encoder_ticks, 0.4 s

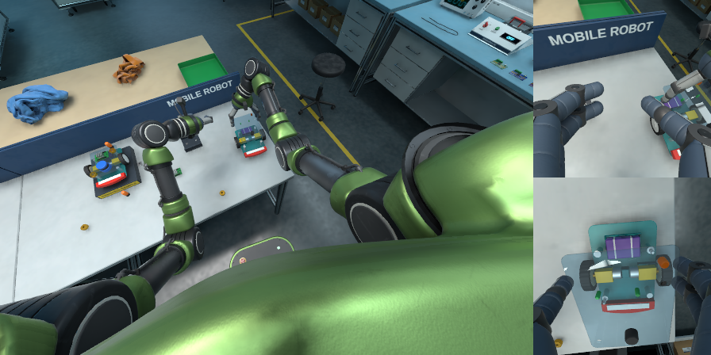R joints -2 43 64 42 -103 101, 704 -125 986, 0 0 -100, 5 -100 0, 107, tips 0 -63 146, 12 61 147, -12 62 147. L joints -6 15 117 47 -85 77, 654 63 1110, 78 -21 -58, -26 -97 0, 40, tips 0 29 145, 12 -28 147, -12 -28 146. Torso joints 649. Base. Camera 93 -20 1633, 41 -14 -90, -33 -94 0
2022,2543,2773,2521,873,3192,107,0,-63,146,12,61,147,-12,62,147,1981,2224,3376,2587,1078,2927,40,0,29,145,12,-28,147,-12,-28,146,649,0,0,2048

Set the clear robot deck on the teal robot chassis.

2030,2557,2663,2515,952,3136,92,0,-32,147,12,35,149,-12,37,149,1981,2224,3376,2587,1078,2927,40,0,29,145,12,-28,147,-12,-28,146,649,0,0,2048
